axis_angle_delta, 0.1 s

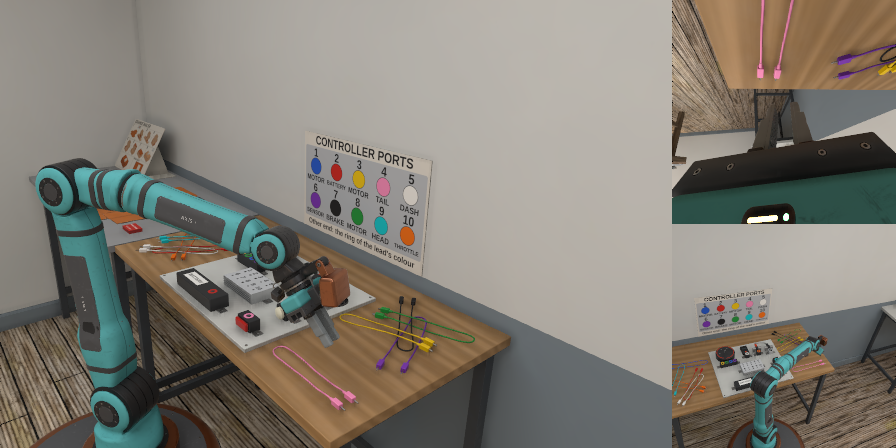R 259 -562 130, 14 -59 -79, 97 23 0, 19. Base. Camera -463 -1189 725, 72 61 -33, 66 -75 3

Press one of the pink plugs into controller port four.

position: -0.4 -0.1 -1.7; rotation: -0.48 -0.05 -0.88 17.0
base: 0.0 0.0 0.0
